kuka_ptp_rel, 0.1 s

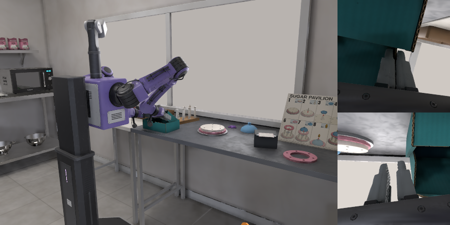R joints 123 26 41 137 -125 -93 147, 479 -120 112, 87 -4 -50, -7 98 -20, 15. L joints 109 23 41 127 -135 -108 173, 517 114 92, 95 6 -29, -8 100 -4, 6. Torso joints 703. Base. Camera -740 -1252 505, 72 66 -21, 67 -74 -2

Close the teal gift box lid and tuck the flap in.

R: PTP_REL {A1 3.48, A2 1.02, A3 1.24, A4 -2.58, A5 9.37, A6 6.56, A7 -16.60}
L: PTP_REL {A1 -0.05, A2 0.00, A3 -0.05, A4 -0.04, A5 -0.08, A6 0.04, A7 0.03}
L: GRIP(3.6)
